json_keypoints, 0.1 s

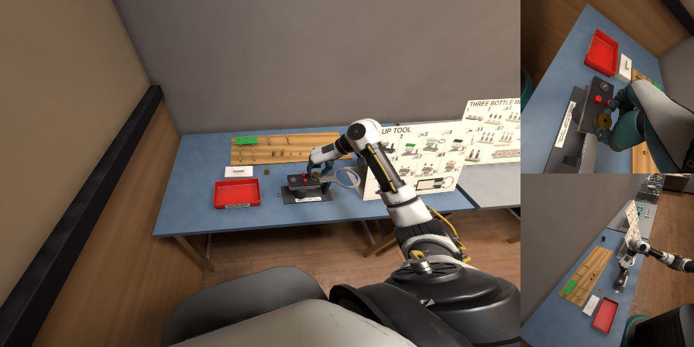R 434 -342 135, 0 0 -100, 38 92 0, 12, tips 15 28 124, 15 64 125, 7 45 62, -10 42 56, -22 41 51. Base. Head -15 50. Camera 66 -26 663, 62 -16 -77, -26 -97 0
{"arm": {"points": [433.5, -341.9, 254.6, 427.6, -356.9, 134.6, 439.7, -327.8, 134.5], "thumb": [14.8, 28.1, 123.9], "index": [15.1, 64.1, 125.3], "middle": [6.8, 45.2, 62.2], "ring": [-9.8, 42.5, 56.0], "little": [-21.7, 41.1, 50.9]}, "base": [0.0, 0.0, 0.000], "head": [-0.263, 0.872]}

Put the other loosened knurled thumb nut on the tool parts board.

{"arm": {"points": [434.5, -342.1, 256.1, 431.5, -352.0, 136.2, 436.9, -332.7, 136.1], "thumb": [16.3, 41.4, 120.3], "index": [18.1, 49.0, 121.3], "middle": [6.7, 44.4, 63.0], "ring": [-9.9, 42.6, 55.9], "little": [-21.3, 41.2, 50.8]}, "base": [0.2, 0.0, 0.000]}
